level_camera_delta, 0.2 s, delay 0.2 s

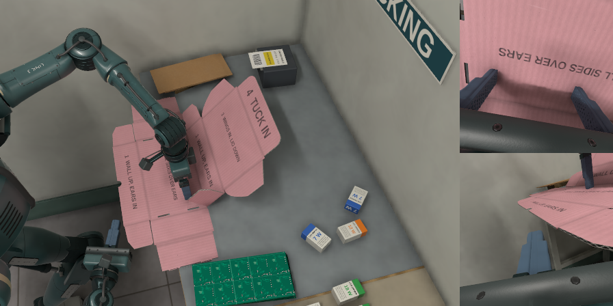R -314 1089 587, 6 -4 100, 100 1 -6, 0. L -137 1055 713, 7 100 2, -26 0 97, 105. Base. Camera 1821, -1 80 61, 100 1 0

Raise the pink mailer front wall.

R524486524503513500501 L500513499500500500501 B500500500
